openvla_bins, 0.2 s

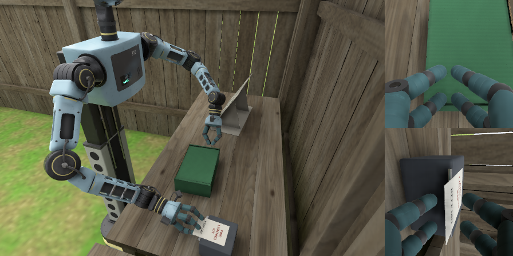R 17 350 788, 90 41 -15, 24 -75 -62, 27, tips 18 -21 131, 19 22 131, -19 21 131, -19 -22 131. L 94 71 1093, -13 99 -1, -97 -12 23, 4, tips 18 10 132, 19 -10 131, -19 -10 131, -19 11 131. Base. Camera 808, -1 -83 -56

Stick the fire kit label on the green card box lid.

128 128 128 128 128 127 41 128 130 128 128 126 128 128 125 128 128 130 128 127 128 128 128 128 128 8 128 128 128 128 128 128 128 128 128 128 128 128 128 128 128
